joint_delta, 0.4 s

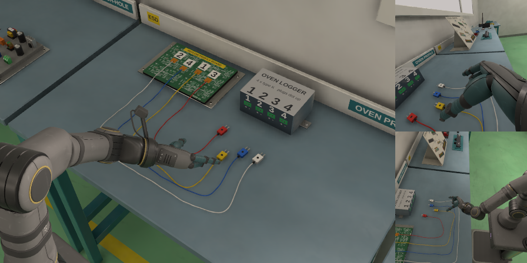R joints 9 4 30 134 91 -55 17, 486 -4 103, 82 -1 -57, -2 -100 0, 61, tips 13 -11 103, 13 89 104, 5 37 62. Torso joints 473. Base. Camera -32 -485 965, 49 45 -75, 64 -77 -5

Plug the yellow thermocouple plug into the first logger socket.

R551612551465417452561485t500511501i500489501m500499500
